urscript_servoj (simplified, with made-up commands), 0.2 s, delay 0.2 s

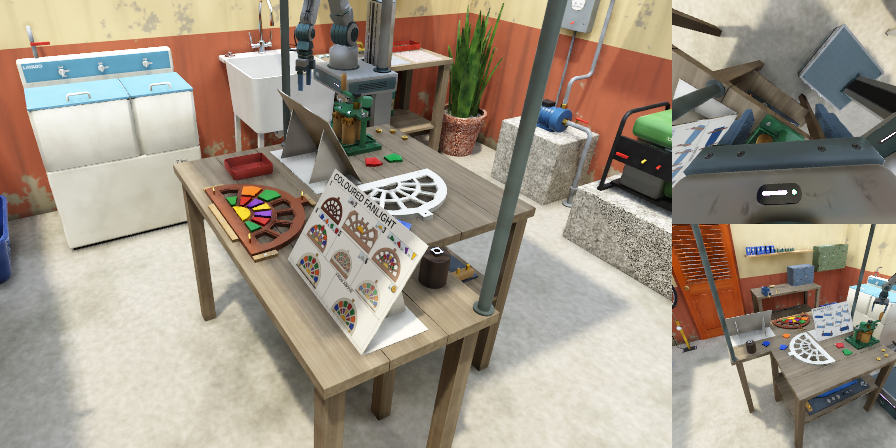R joints -28 21 7 128 -6 31 86, 380 215 205, 1 0 -100, -73 -69 -1, 89. Torso joints 615. Base. Camera 1348 2239 870, -42 -74 -53, -88 48 3
servoj([-0.4815, 0.3622, 0.1308, 2.2338, -0.1062, 0.5404, 1.5067])
rq_move(48)
set_torso([0.615])
set_base([0.000, 0.000, 0.0000])

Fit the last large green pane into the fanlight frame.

servoj([-0.5812, 0.4737, 0.2123, 1.9854, -0.1663, 0.6914, 1.3951])
set_base([0.000, 0.000, 0.0002])
